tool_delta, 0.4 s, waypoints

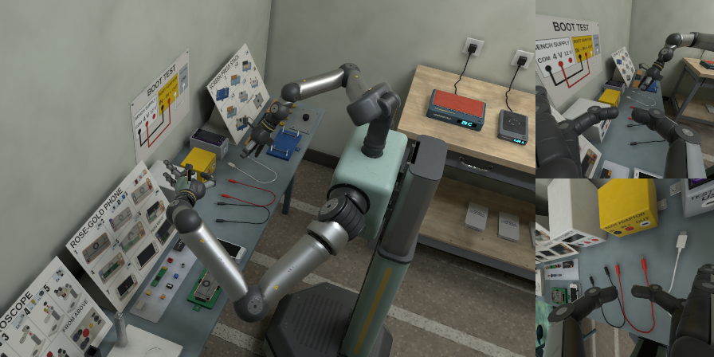R 26 1333 1545, -53 80 -28, 30 49 82, 16, tips 0 -18 129, 23 101 131, 0 16 130, -23 101 131. L -121 1132 1221, 13 21 97, 99 2 -13, 16, tips 0 18 129, 23 -102 129, 0 -16 131, -23 -102 129. Base. Camera 1473, 6 68 73, 100 -9 0

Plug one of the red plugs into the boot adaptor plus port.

R473499553474490485499t500500500i500503497m500500500r500503497 L500500500500500500499t500500500i500499500m500500500r500499500 B500500500
